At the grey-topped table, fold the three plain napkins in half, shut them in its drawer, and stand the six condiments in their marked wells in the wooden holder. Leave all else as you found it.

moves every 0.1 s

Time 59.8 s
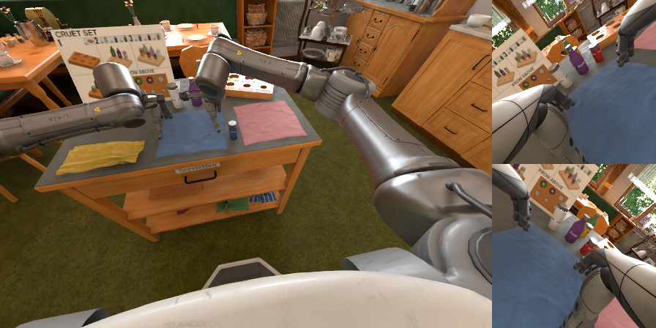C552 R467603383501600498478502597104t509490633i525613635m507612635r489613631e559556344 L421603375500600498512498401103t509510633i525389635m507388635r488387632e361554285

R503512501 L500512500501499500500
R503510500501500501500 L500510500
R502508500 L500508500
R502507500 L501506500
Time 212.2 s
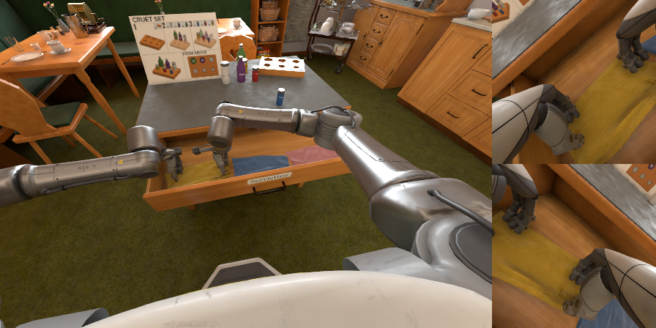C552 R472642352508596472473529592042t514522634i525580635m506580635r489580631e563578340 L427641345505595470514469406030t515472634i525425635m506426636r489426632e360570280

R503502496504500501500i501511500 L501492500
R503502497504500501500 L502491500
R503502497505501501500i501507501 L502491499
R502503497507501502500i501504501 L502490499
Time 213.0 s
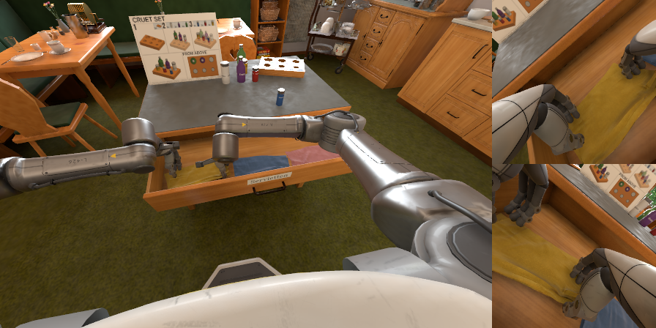C552 R473643351502600492472508596047t514521634i525586636m506581635r489581631e566580339 L428634344505596471514470405029t515472634i525426635m506426636r489426632e359565280

R502503497508500502500i500498500 L501485499501500501500
R501503497507500502500t500502500i500501500r500499500 L502484499
R501502498505500502500t500506499i499497500m500498500r500497500 L502483499501500500500
R501502499504500501500t501510498i499495499 L502484499501500500500
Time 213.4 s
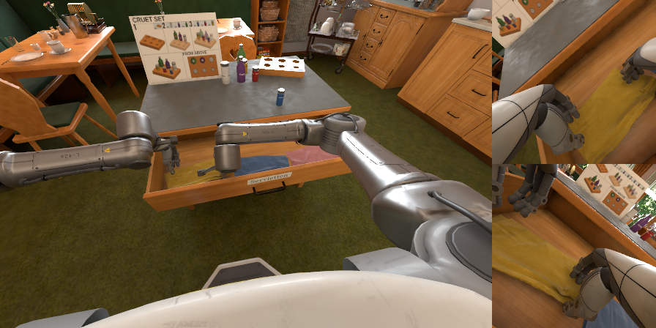C552 R473644351499600502472498596045t514522634i525585636m506580635r489580631e567581339 L428628344504596472514472405029t515472634i525426635m506426636r489426632e358562280

Rt501509498m500498499 L502490498
R501502500t500506500m500498500r500498500
Rt500501500r500498500 L500499500
Rt499499501i500501501
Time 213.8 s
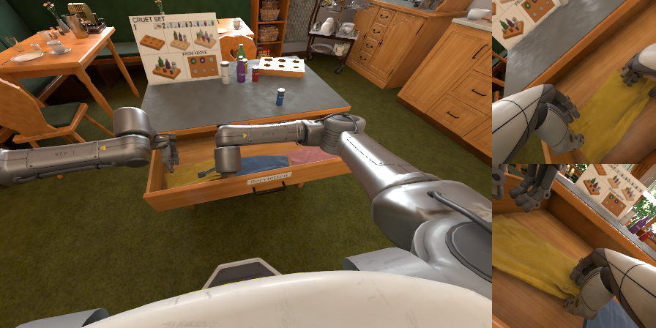C552 R473644351499600503471497596035t515528633i524581635m506578635r489577631e567581339 L429625344504596472514472405029t515472634i525426635m506426636r489426632e358561280

Rr500498500
hold
R501499499i500499500m500499500r500498500
R500494499500500500500
R499490499499499500500
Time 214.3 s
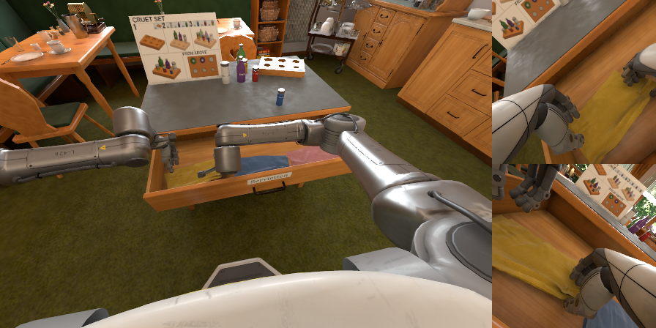C552 R473643351499600503471497596036t515527634i524581636m506577635r489574631e567581339 L428625344504596472514472405029t515472634i525426635m506426636r489426632e358561280

R497489499
R495492498499498499500t499494500m500504500r500507500
R492495499499497499500
R489498499499496500500
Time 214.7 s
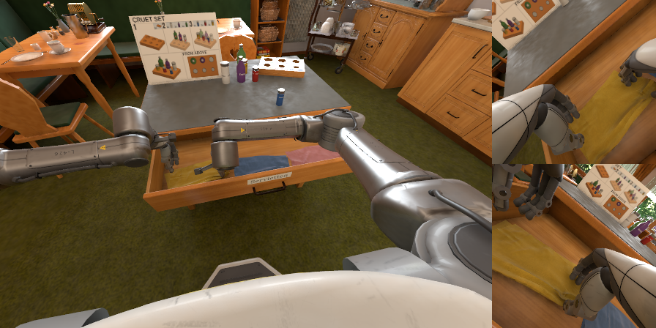C552 R471640350500600501469499595042t514522634i524581636m506580635r489579631e565579340 L428625344504596472514472405029t515472634i525426635m506426636r489426632e358561280

R487499500499495500500
R487499500499495500500
R490499500499496500500
R494500499
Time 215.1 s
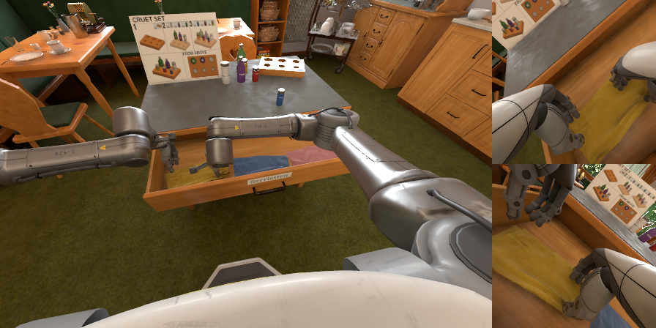C552 R466640350501600500463500593044t514521634i524581636m506580635r489581631e561578340 L429625344504596472514472405029t515472634i525426635m506426636r489426632e358561280

R497501500
R499502500
R500504500
R500506499
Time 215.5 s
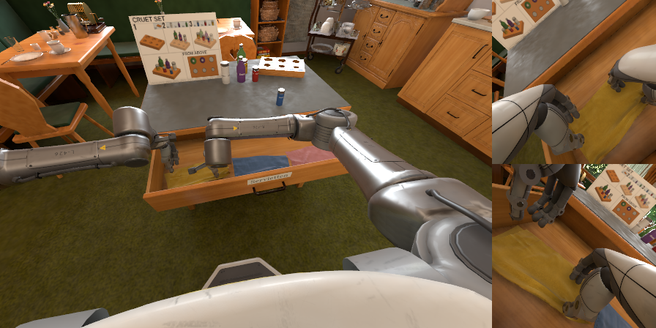C552 R464641350500600500462500593044t514521634i524581636m506581635r489581631e560579340 L429625344504596472514472405029t515472634i525426635m506426636r489426632e358561280

R501508499
R501507499
hold
hold
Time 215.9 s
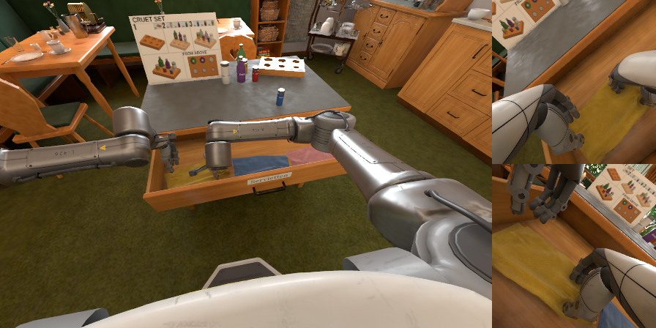C552 R464644351500600500462500593043t514521634i524581635m506580635r489581631e560580340 L428625344504596472514472405029t515472634i525426635m506426636r489426632e358561280

Ri501500500
R501501500t500498500i501502500m500503500r500503500
R500501502t499494500i501507500m500507500r500506500
R499500504t499491500i500512500m500511500r500509500
R499500505t498489500i500514500m500513500r500508500
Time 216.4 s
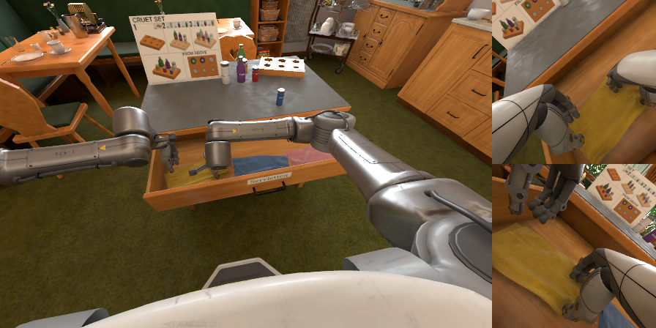C552 R464644351500600500462500593055t513516634i525586635m506587635r489587631e560580340 L428625344504596472514472405029t515472634i525426635m506426636r489426632e358561280

R499500505t499494500i500512499m500511500
R500500504
R500500502i500502500
R500500501i500496501m500502501
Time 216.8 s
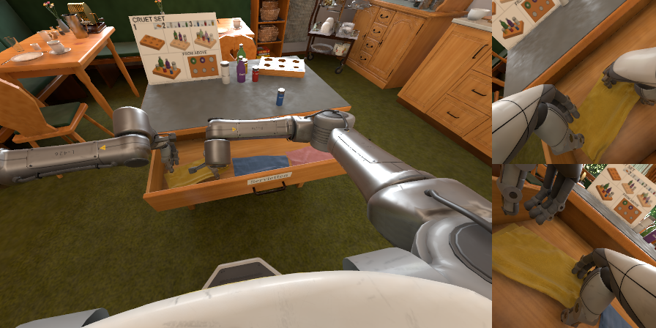C552 R463644353500600500462500593071t512510634i525598635m506596635r489592631e559580340 L428625344504596472514472405029t515472634i525426635m506426636r489426632e358561280

R500500501i500494501m500500501
hold
Ri500497500m500499501
hold
Ri500498500m500499501
R501500499500500500500i500499500
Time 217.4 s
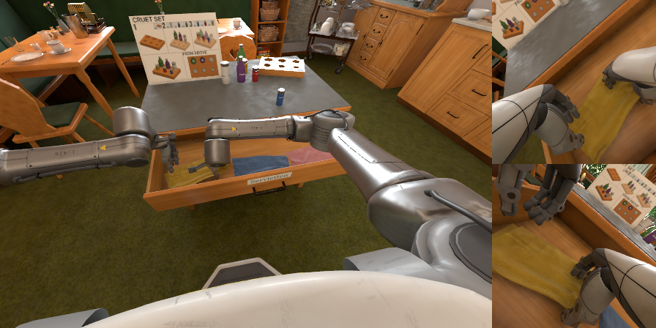C552 R463644354500600500462500593067t512510634i525591635m506594635r489592631e559579340 L428625344504596472514472405029t515472634i525426635m506426636r489426632e358561280

Ri500501500m500498501
Ri500501500m500498500
hold
R501499499t500502500i500497500m500497500r500497500
R501493499500499500500t501505500i500495500m500495500r500495500
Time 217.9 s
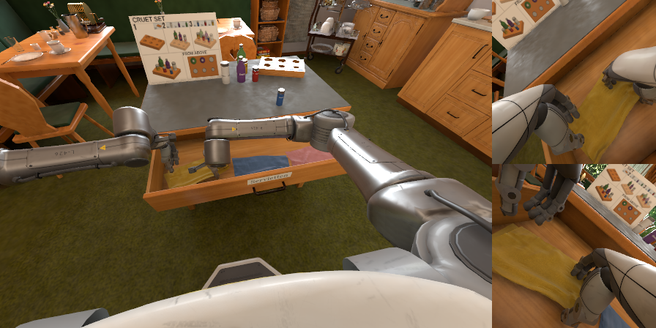C552 R463644354500600501462500593066t512510634i525591635m506592636r489591631e559579340 L429625344504596472514472405029t515472634i525426635m506426636r489426632e358561280

R501489499i500495500m500495500r500495500
R502488500501499501500t501504500i500495500m500495500r500495500e504497501
R502491500501498501500t501504500i500496500m500495500e505500500
R504495502502497501500t500503500i500498500m500499500r500497500
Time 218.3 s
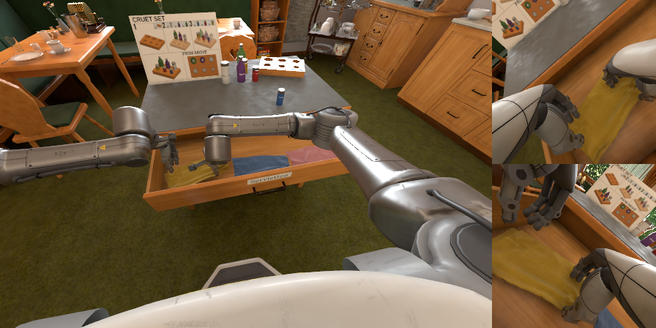C552 R463640354499600502460498592054t513515634i525585636m506586636r489585631e561578340 L429625344504596472514472405029t515472634i525426635m506426636r489426632e358560280

R504497503502497501500t501515498i499492499m500496499r500499500
R506499504502497501500t500501500i500499500m500499500
R506499504502496501500m500499500r500501500
R506499504502497501500i500504500
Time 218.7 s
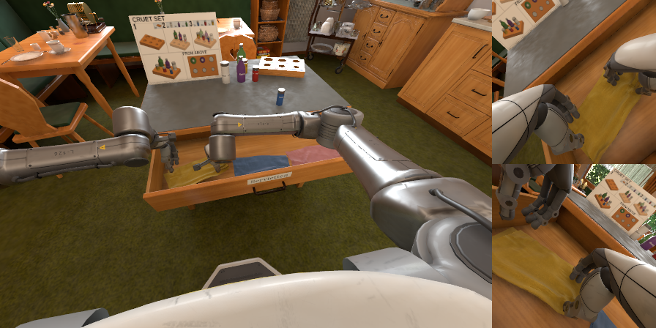C552 R465639356498600504456495590047t514520634i525582635m506584635r489584631e564577340 L429625344504596472514472405029t515472634i525426635m506426636r489426632e358560280

R504499503501498501500
R502500502i500501500
R501503500
R501505499
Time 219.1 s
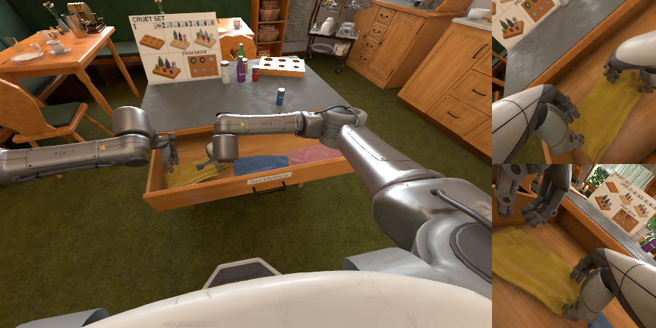C552 R466640357497600505454494589050t513518634i525584635m506584635r489584631e566577340 L428625344504596472514472405029t515472634i525426635m506426636r489426632e358560280

R501507500
R501509500
R501509499
hold
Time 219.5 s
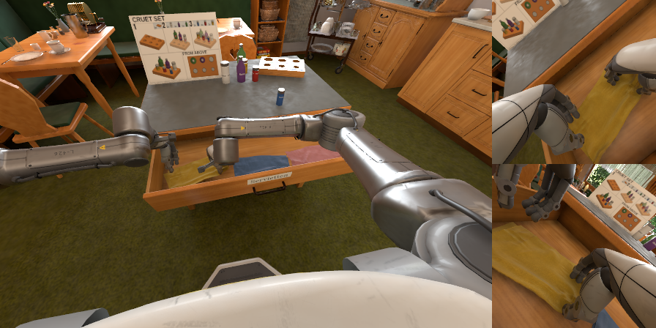C552 R466643357497600505454494589050t513518634i525584635m506584635r489584631e565579340 L428625344504596472514472405029t515472634i525426635m506426636r489426632e358560280

hold
hold
R500502500500500500500
R500502500499500499500
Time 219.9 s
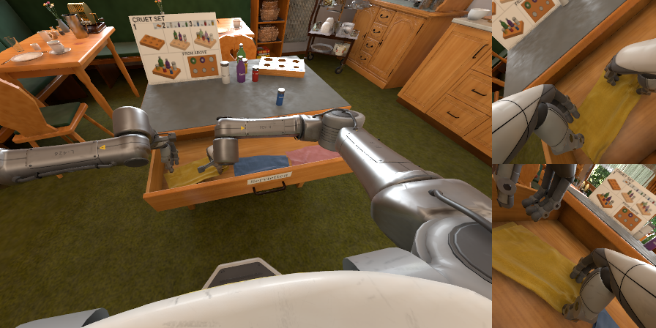C552 R466643357498600505454495589050t513517634i525584635m506584635r489584631e565579340 L428625344504596472514472405029t515472634i525426635m506426636r489426632e358561280

R500503500498500499500
R500503499497500499500
Rt500501500
R501502499
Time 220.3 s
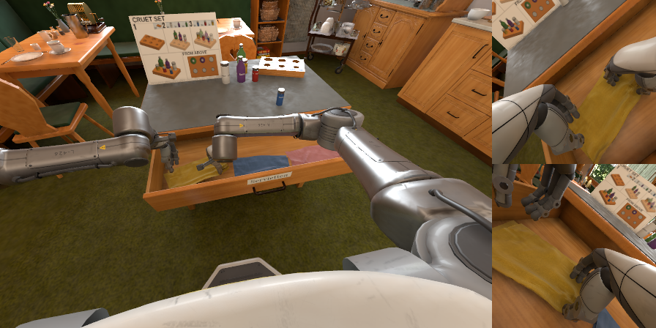C552 R466644357499600501454499589050t513518634i525584635m506584635r489584631e564578340 L428625344504596472514472405029t515472634i525426635m506426636r489426632e358561280

hold
hold
Ri500513500m500512501r500513500
Rm500513501
Rm500513501r500513500
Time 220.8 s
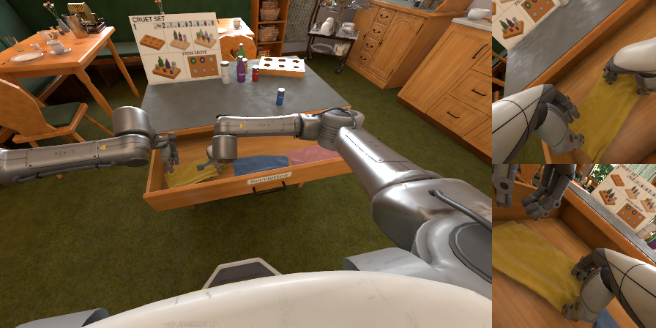C552 R466644357499600501454498589059t513518634i525596635m506592636r489596631e564578340 L428625344504596472514472405029t515472634i525426635m506426636r489426632e358561280

Ri500506500m500513500r500510500
Rm500513500r500508500
Ri500504501m500511500r500506500
Ri500503500r500504500
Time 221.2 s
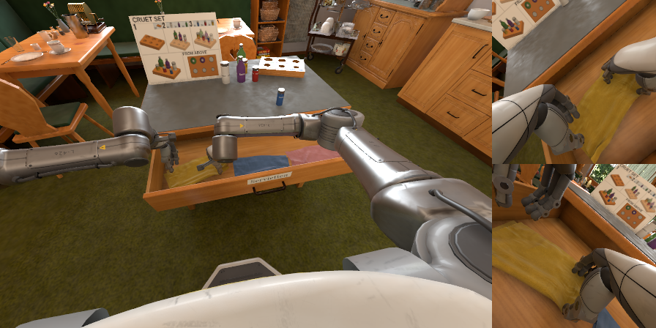C552 R466644357499600501454498589069t513518634i525601636m506605636r489606631e564578340 L428625344504596472514472405029t515472634i525426635m506426636r489426632e358561280

Ri500504500
Ri500505500
Ri500504500
hold
hold
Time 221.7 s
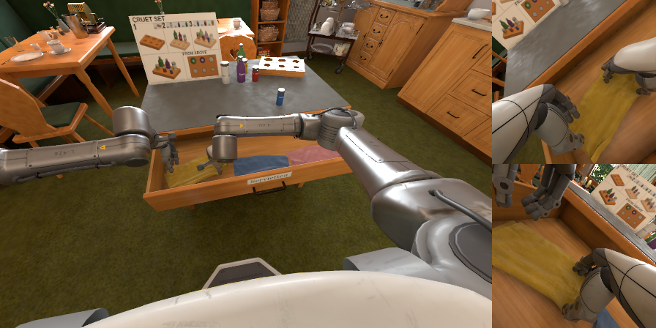C552 R466644357499600501454499589072t513518634i525607636m506605636r489608631e564578340 L428625344504596472514472405029t515472634i525426635m506426636r489426632e358561280

R500500500496500498500
R500498501492500496500
R500496501491500495500
R500497501492500496500
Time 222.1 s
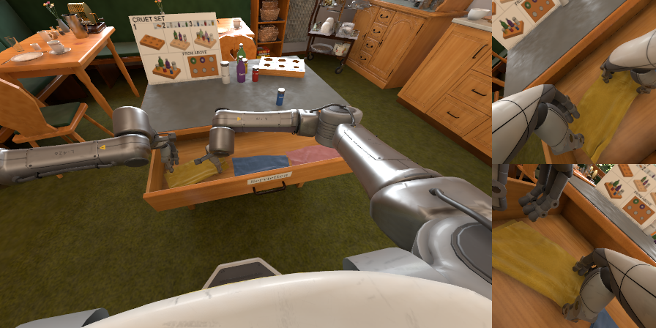C552 R466642357504600492455509589072t513518634i525607636m506606635r489608631e562576341 L428625344504596472514472405029t515472634i525426635m506426636r489426632e358561280

R501498499494501497500
R503498496495502498500
R506499493496504499500
R507499492497506499500
